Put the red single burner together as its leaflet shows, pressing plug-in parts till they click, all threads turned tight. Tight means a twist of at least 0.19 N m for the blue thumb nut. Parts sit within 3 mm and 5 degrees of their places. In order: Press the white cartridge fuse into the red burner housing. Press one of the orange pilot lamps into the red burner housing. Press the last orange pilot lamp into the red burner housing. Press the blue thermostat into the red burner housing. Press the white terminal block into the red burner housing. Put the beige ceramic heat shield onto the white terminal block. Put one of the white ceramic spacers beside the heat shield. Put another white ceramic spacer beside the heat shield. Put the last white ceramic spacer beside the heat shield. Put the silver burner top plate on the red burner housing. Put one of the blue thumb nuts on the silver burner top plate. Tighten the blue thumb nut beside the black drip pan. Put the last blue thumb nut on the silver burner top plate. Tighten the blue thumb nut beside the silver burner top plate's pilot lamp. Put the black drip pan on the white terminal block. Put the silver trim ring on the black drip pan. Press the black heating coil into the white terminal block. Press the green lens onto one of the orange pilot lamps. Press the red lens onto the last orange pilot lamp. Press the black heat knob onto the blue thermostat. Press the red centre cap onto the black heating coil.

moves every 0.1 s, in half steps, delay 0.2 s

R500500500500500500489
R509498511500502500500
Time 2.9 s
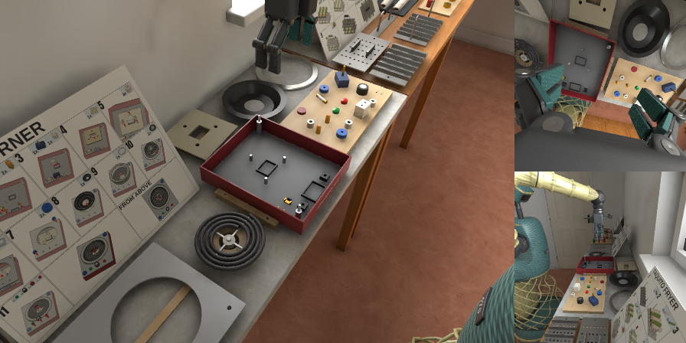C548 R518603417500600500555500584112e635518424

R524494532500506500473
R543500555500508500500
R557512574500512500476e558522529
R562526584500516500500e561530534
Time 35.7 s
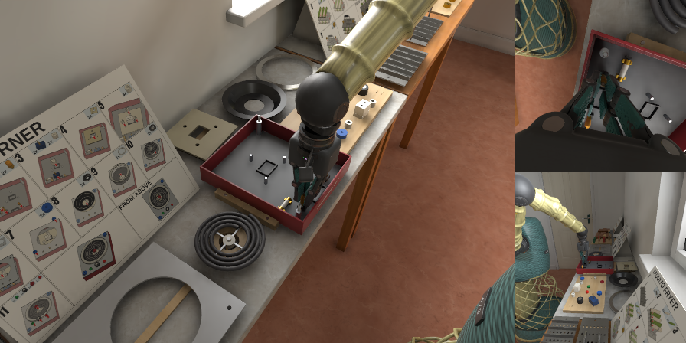C548 R532656374500600500417500555011e614538436

R498516501
hold
R498514501
R498506501
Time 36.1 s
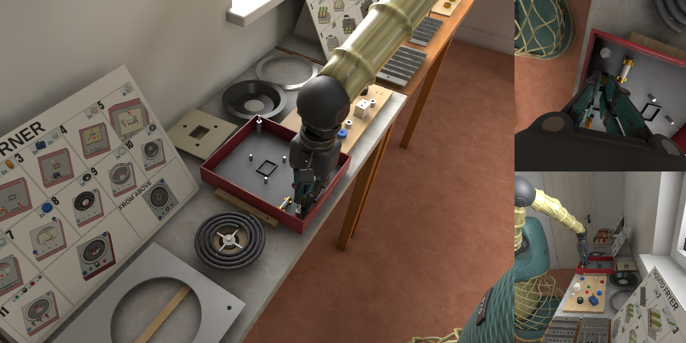C548 R532657374499600499416500555011e615538437

R498498501
R500496500
hold
hold
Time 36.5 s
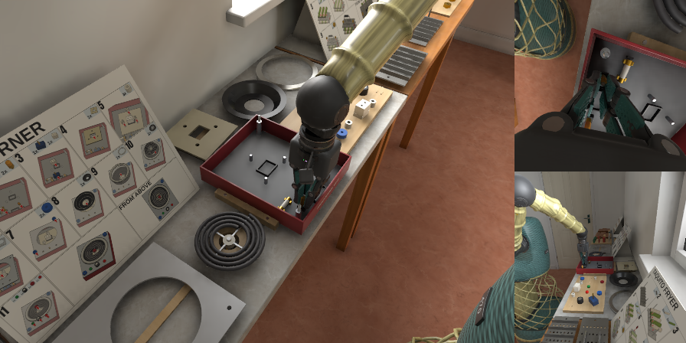C548 R532657374500600500416500555011e614537436

R500500500
hold
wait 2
R500500500500500500510
R500500500500500500507
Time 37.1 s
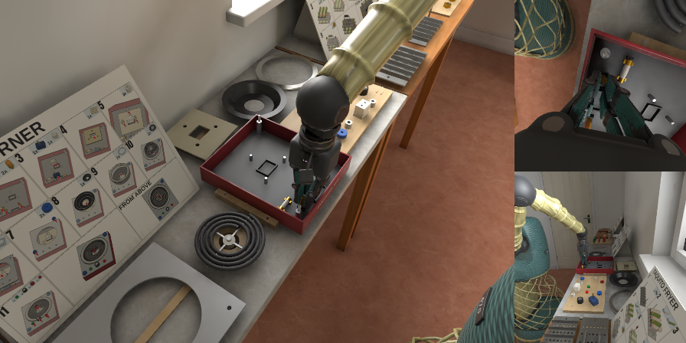C548 R532657374500600500417500555011e614537436

hold
hold
hold
hold
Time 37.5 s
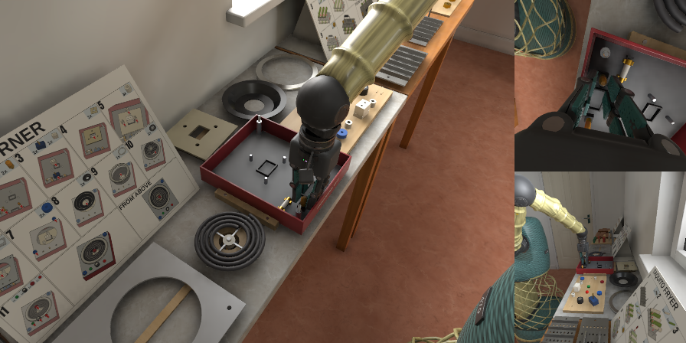C548 R532657374500600500417500555021e615537436

hold
hold
R499470498
R500440503500502500504
R505422524500506500500e556484505
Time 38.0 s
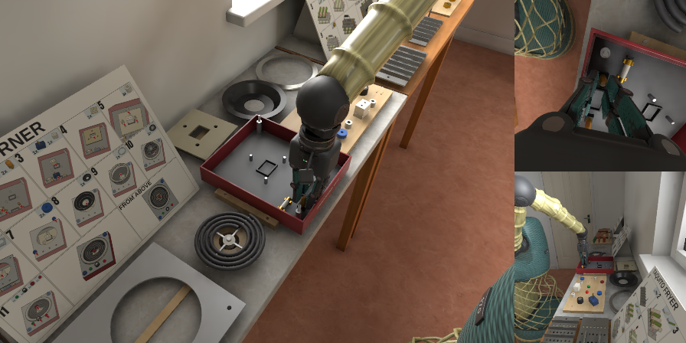C548 R532657374500600500417500555018e614537436

R515426549502512499509e575496515
R523446579499518498500
R526468596499522498505
R528486605502522499500e579522530
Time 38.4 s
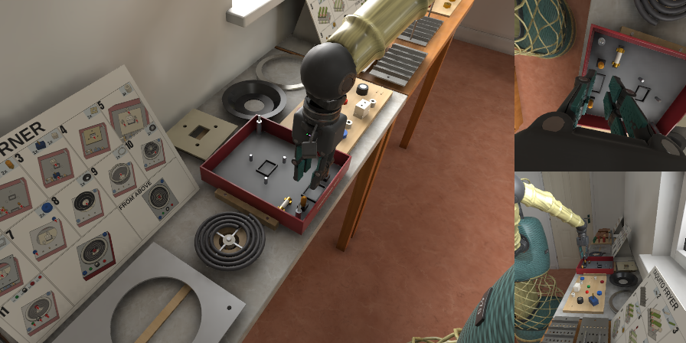C548 R533643379499600500419499559027e626534437

R531498605502524499505e573528529
R529500606502526499500e570528525
R529500606502526499504e566528520
R528502605502526499500e562530518
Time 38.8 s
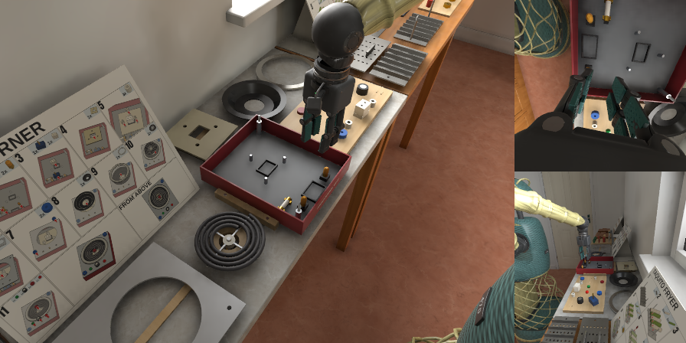C548 R539638400500600499430500571038e644539444

R529500606502528499505e559530515
R529502606502528499500e554528514
R529500606502528499505e550526512
R529500606502528499500e546526510
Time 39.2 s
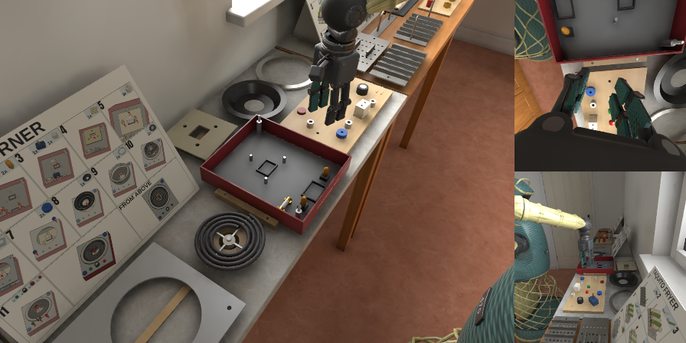C548 R546638426500600499448501585047e661548449

R529502606502528499500e542526508
R529502606502526499503e536526508
R529502606503524498500e530524507
R528502605503524498500e526522508
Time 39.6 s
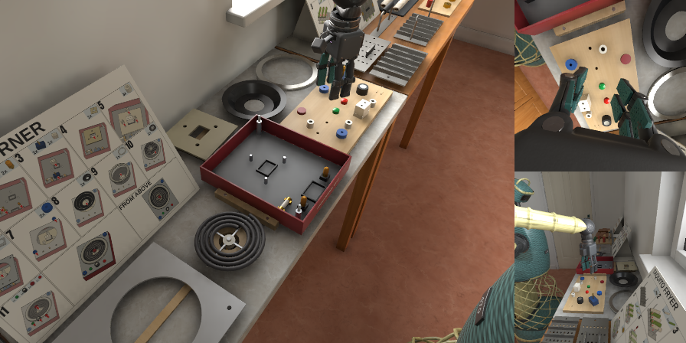C548 R551638446500600499464501593052e668552450

R528506605503524500500e520522507
R527518598502520499500e515522509
R523528586502516499500e507522510
R515532559502512499500e502518509
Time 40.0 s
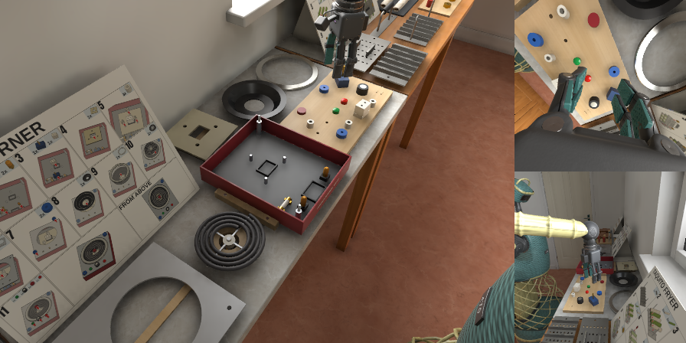C548 R557639469500600499481501598055e674558452

R509530531
R503520513
R500514503503500500500
hold
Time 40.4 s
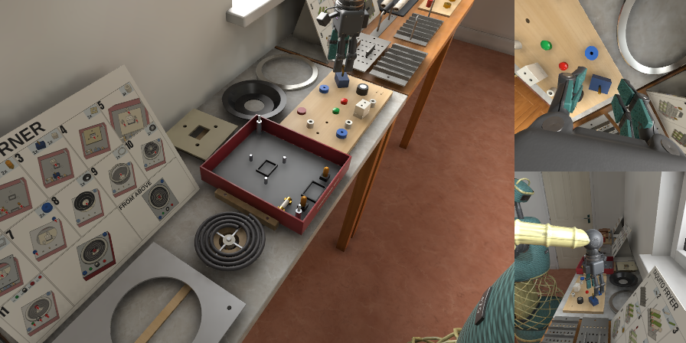C548 R561645482501600499489501599055e675562454

hold
hold
hold
hold
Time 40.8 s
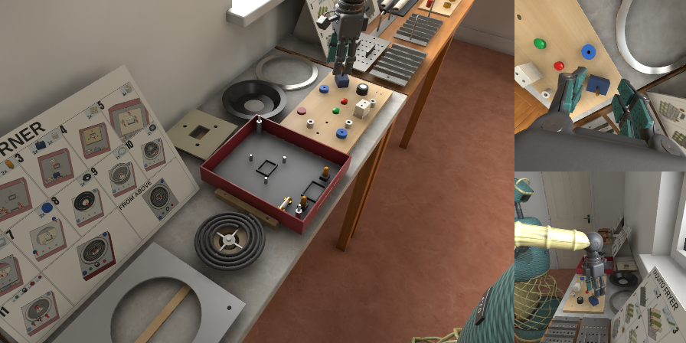C548 R561647482500600500489500599055e675562454

hold
R510512500
R520528500
R518536501
R509534498
R503526498
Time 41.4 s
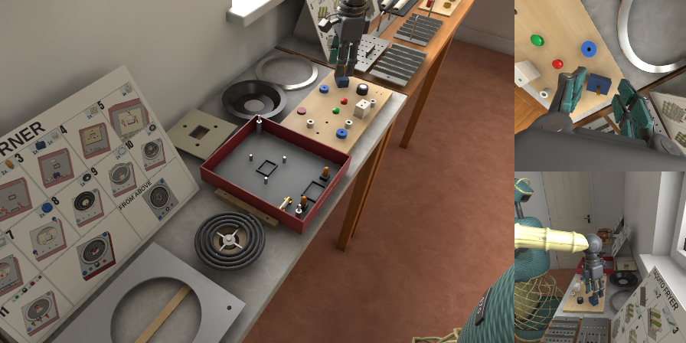C548 R563650483500600500489500599055e677564454

R500518497
R500510500
R500506500
hold
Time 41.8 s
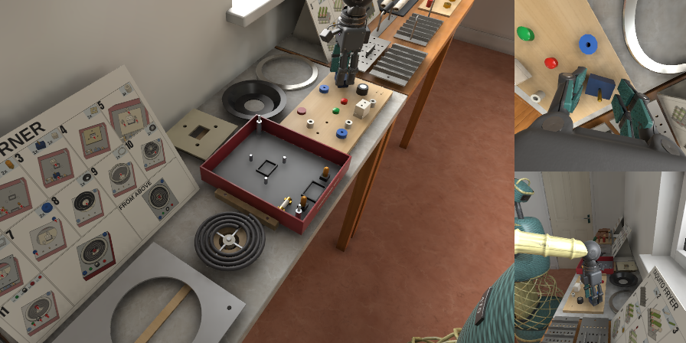C548 R564656482500600500489500599055e677566455

R499498498500500500480
R499498498e504508502
hold
hold
